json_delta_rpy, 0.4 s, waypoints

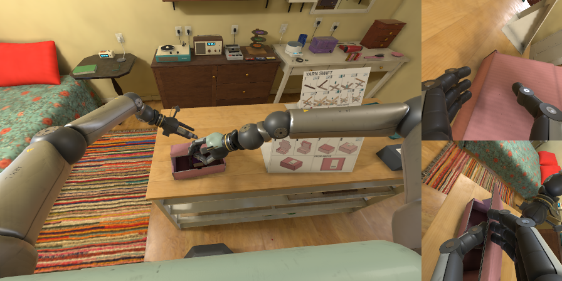R 480 22 1035, 27 73 -63, 72 27 63, 0, tips 0 -12 144, 23 2 146, 0 3 146, -23 3 146. L 650 45 944, -8 -81 -58, -77 -32 55, 67, tips 0 43 145, 23 -42 147, 0 -42 147, -23 -41 147. Base. Head -5 50. Camera 129 -7 1526, 63 -5 -77, -8 -100 0

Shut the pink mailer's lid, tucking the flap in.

{"right": {"position": {"x": 0.2, "y": 0.7, "z": -0.4}, "rotation": {"roll": -0.4, "pitch": -0.3, "yaw": 0.1}, "grip": 0.01, "thumb": {"thumb_x": 0.0, "thumb_y": 26.6, "thumb_z": -15.8}, "index": {"index_x": 0.0, "index_y": -14.9, "index_z": -7.9}, "middle": {"middle_x": 0.0, "middle_y": -15.0, "middle_z": -7.6}, "ring": {"ring_x": 0.0, "ring_y": -13.1, "ring_z": -6.3}}, "left": {"position": {"x": -3.2, "y": -0.5, "z": -3.8}, "rotation": {"roll": 0.0, "pitch": -0.1, "yaw": 0.1}, "grip": 0.54, "thumb": {"thumb_x": 0.0, "thumb_y": 0.4, "thumb_z": 0.0}, "middle": {"middle_x": 0.0, "middle_y": -0.1, "middle_z": 0.0}, "ring": {"ring_x": 0.0, "ring_y": -0.3, "ring_z": 0.0}}, "base": {"forward": -0.4, "left": -0.4, "turn_left": 0.0}}
